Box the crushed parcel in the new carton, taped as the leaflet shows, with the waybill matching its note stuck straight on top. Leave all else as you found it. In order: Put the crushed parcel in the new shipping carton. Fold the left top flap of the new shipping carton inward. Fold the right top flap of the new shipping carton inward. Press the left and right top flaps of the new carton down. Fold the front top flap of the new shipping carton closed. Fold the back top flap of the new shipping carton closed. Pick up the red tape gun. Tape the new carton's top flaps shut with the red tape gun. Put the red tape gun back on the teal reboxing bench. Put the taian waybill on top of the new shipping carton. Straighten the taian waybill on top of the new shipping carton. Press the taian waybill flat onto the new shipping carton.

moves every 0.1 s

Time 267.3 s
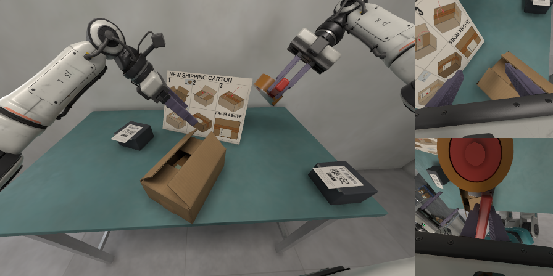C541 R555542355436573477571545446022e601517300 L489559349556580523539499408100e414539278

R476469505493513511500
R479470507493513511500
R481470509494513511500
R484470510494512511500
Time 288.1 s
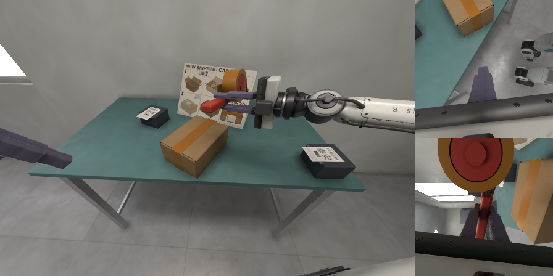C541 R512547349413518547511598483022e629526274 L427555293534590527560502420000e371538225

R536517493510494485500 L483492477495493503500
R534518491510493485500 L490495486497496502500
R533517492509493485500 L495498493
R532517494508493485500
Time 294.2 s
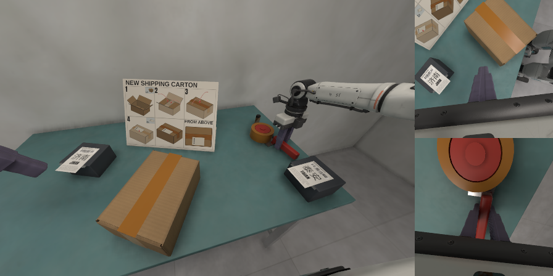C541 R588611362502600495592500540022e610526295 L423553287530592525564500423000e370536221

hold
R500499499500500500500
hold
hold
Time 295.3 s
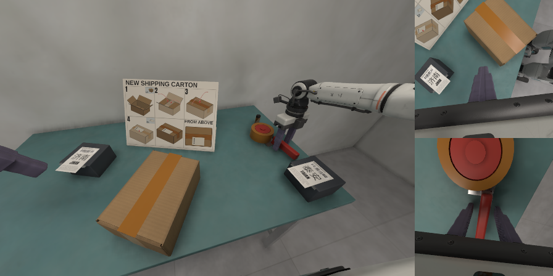C541 R588611361502600496592500540050e611526295 L423553287530592525564500423000e370536221

R499494500
R499486501
R499474501
R498465501501500501480e501485497
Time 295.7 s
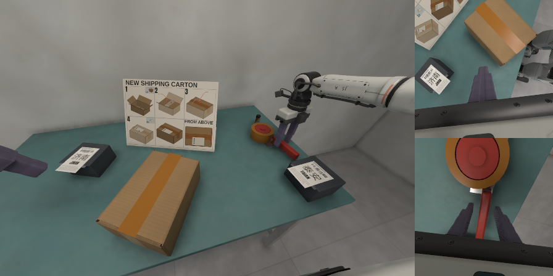C541 R588602362501600496592500540050e611524294 L423553287530592525564500423000e370536221

R494465501503500504500
R490472500504501508500
R487483500506502511500
R484491500509503514500
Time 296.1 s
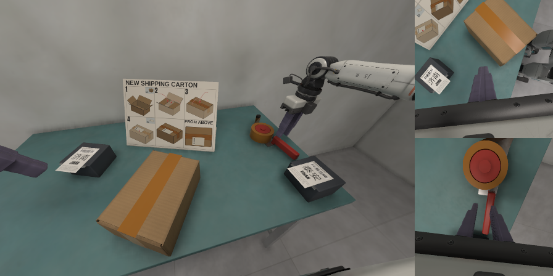C541 R583592362488599504592509538030e616520290 L423553287530592525564500423000e370536221

R482494499510503515500
R481493499510503515500
R481493499509503515500
R481493498509504516500
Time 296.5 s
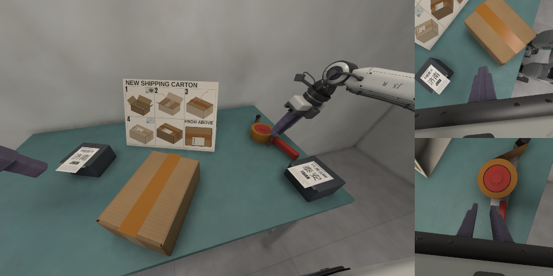C541 R575589361467592520590524536030e626524280 L423553287530592525564500423000e370536221

R481492498508504516500
R481492498507505516500
R480491498507506516500
R481491498507506516500
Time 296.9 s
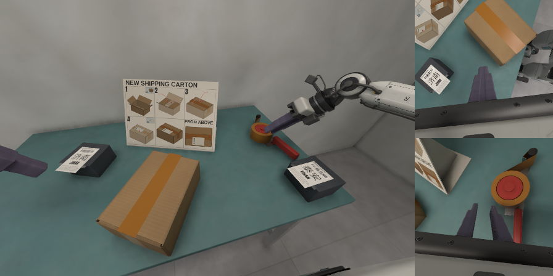C541 R566585360448579534585542533030e632529271 L423553287530592525564500423000e370536221

R481490497506506516500
R480491497505506516500
R480490497505507516500
R480490497504507516500
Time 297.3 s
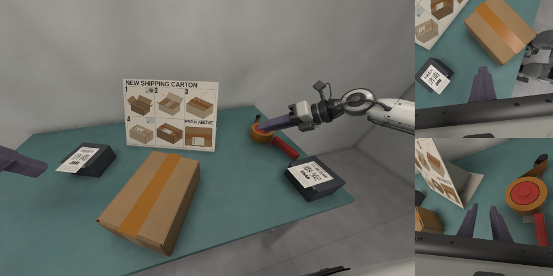C541 R557581359435561545576559528030e636533263 L423553287530592525564500423000e370536221

R479489496503508517500
R479489496502508517500
R479489497502508516500
R478489498502508516500
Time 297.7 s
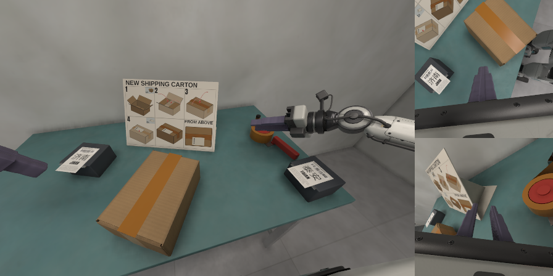C541 R548576358429543556562575522030e637535259 L423553288530592525564500423000e370536221

R478490499501508516500
R479492502500509516500
R478493506499509515500
R478495508498510515500
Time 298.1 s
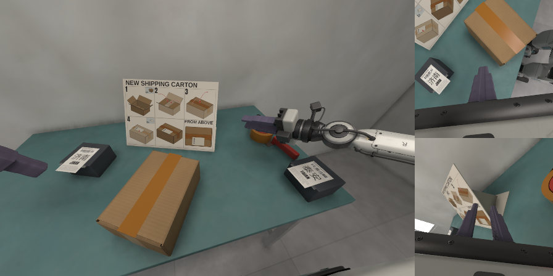C541 R538572359429526565545588514030e636536261 L423553288530592525564500423000e370536221

R477499505497510515500
R477504500495510514500
R476511492493509513500
R475515485492508513500
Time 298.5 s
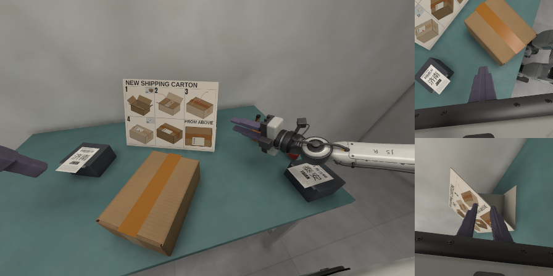C541 R528576358434518573526597500030e632536270 L423553287530592525564500423000e370536221

R476517482491507512500
R479517483491506510500
R485513487494504507500
R491507492496502505500
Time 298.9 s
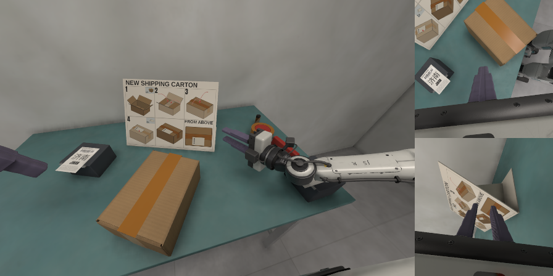C541 R520582351438517576512599488030e627539278 L423553287530592525564500423000e370536221

R496503496
hold
hold
hold
B496500496
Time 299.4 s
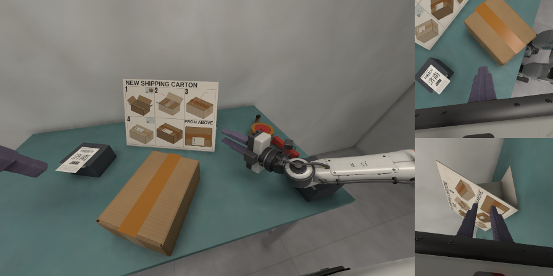C541 R519582350438517576511599487030e627540279 L423553288530592525564500423000e370536221

B486500485
B472501470
L502499498 B459502455
R502498498 B449502444
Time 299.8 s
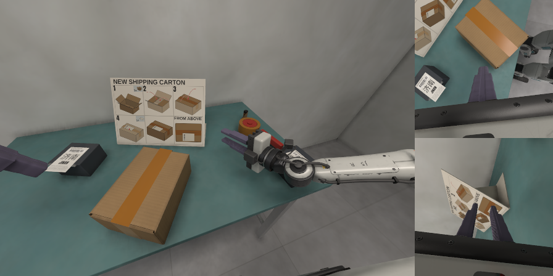C541 R519582350438517576511598487030e627539279 L423553287530592525564500423000e370536221

L501499500 B443503437
B441503435
B443503437
B449503443
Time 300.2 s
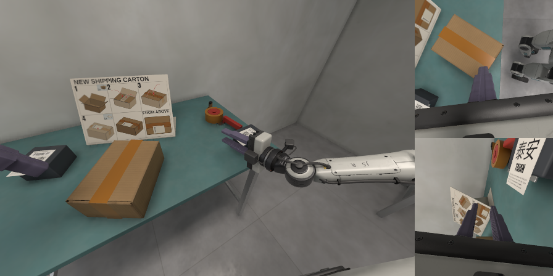C541 R520582350438517576511599487030e627539279 L423553288530592525564500423000e370536222

B459503454
B471501468
R498501502 L498501501 B486500484
R498502502
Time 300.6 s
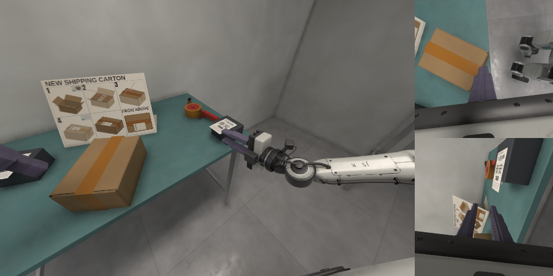C540 R519582350438517576511599487030e627540279 L423553288530592525564500423000e369536222

hold
L499501500
hold
hold
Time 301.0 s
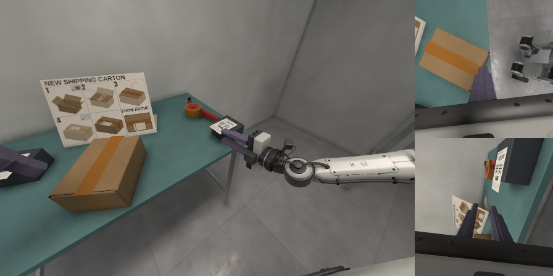C541 R519582350438517576511599487030e627540279 L423553287530592525564500423000e370536221

hold
R501502503
R502505507
R502511513
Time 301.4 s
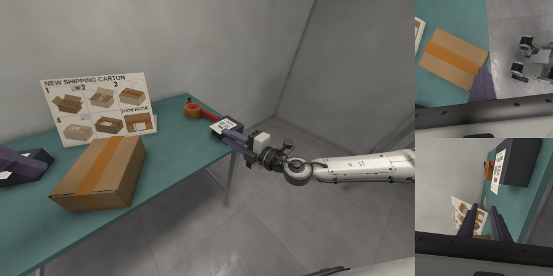C541 R520584353438517576511599487030e626540280 L423553287530592525564500423000e370536221

R503515518500501500500
R505517520
R505516520500501500500
R503512515500501500500
